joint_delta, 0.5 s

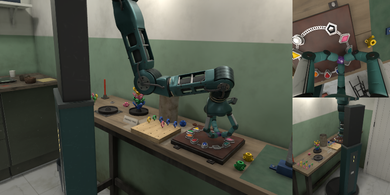R joints 51 12 93 40 -111 75, 369 -246 904, 11 -10 -99, -43 -90 5, 18, tips 0 -18 136, 15 8 136, -15 9 136. Torso joints 791. Base. Camera -209 -783 1254, 43 86 -27, 90 -44 3

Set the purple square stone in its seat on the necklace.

R559535429511516605485t500501500i498497498m502498498 B500500500
